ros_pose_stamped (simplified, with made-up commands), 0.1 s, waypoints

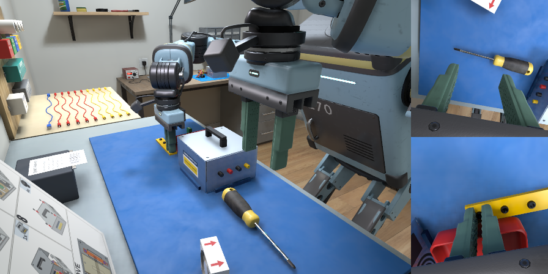R 549 -189 28, 0 1 -100, 2 -100 -1, 8. L 561 224 203, 0 0 -100, 2 -100 0, 50. Base. Camera 779 472 365, -42 -81 -40, -88 47 -1
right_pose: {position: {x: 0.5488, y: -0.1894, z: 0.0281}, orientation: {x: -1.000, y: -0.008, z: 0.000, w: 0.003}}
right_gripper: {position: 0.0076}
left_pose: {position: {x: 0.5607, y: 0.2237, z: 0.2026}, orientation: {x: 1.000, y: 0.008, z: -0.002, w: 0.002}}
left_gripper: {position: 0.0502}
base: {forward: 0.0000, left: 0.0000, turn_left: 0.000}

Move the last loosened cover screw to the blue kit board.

right_pose: {position: {x: 0.5488, y: -0.1894, z: 0.0280}, orientation: {x: -1.000, y: -0.014, z: 0.000, w: 0.003}}
right_gripper: {position: 0.0187}
left_pose: {position: {x: 0.5599, y: 0.2234, z: 0.2014}, orientation: {x: 1.000, y: 0.008, z: -0.002, w: 0.002}}
base: {forward: 0.0001, left: -0.0001, turn_left: 0.000}
